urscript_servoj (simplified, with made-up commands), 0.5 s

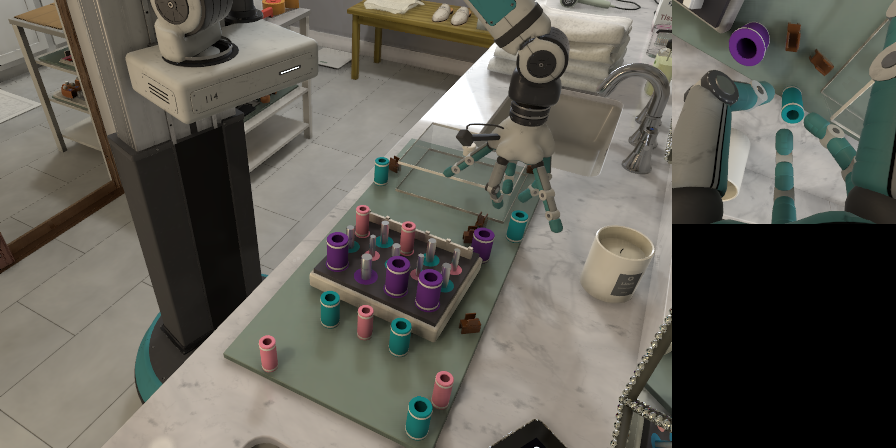R joints -25 46 85 -2 49 -61, 621 252 122, 1 -2 -100, 5 100 -2, 39, tips 0 -27 146, 108 -35 133, 16 22 146, -16 22 147, -113 -37 129. Torso joints 771. Base. Camera 970 -501 672, -57 54 -62, 69 73 0
servoj([-0.4294, 0.8084, 1.4802, -0.0302, 0.8510, -1.0716])
rq_move(192)
set_thumb([0.000, -0.027, 0.146])
set_index([0.108, -0.035, 0.133])
set_middle([0.016, 0.022, 0.146])
set_ring([-0.016, 0.022, 0.147])
set_little([-0.113, -0.037, 0.129])
set_torso([0.771])
set_base([0.000, 0.000, 0.0000])

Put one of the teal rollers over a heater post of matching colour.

servoj([-0.4585, 0.9321, 1.3460, 0.0011, 0.8600, -0.9531])
set_thumb([0.000, -0.028, 0.146])
set_index([0.114, -0.037, 0.128])
set_middle([0.017, 0.022, 0.146])
set_ring([-0.016, 0.023, 0.146])
